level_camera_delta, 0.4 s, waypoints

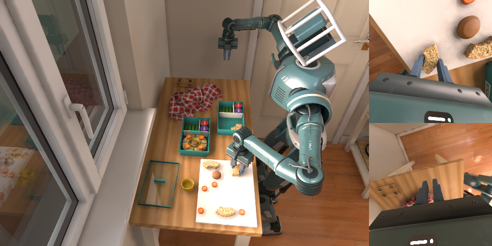R 225 945 1522, 1 100 0, 99 -1 -11, 13. L 210 1068 804, 0 100 0, -75 0 66, 34. Base. Camera 1099, -2 70 72, 100 3 0

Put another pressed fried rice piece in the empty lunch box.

R500500500 L500488500500500500497
